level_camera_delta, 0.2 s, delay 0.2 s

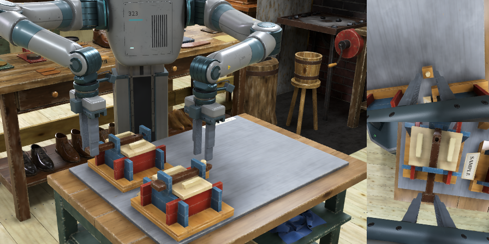R -262 614 1269, -1 100 0, 62 0 -79, 35. L 64 647 1312, 0 100 0, 62 0 -78, 40. Base. Camera 740, 0 38 92, 100 -1 0

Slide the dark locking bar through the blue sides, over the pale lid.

R534500527501500499490 L500500500500500500500 B500500500
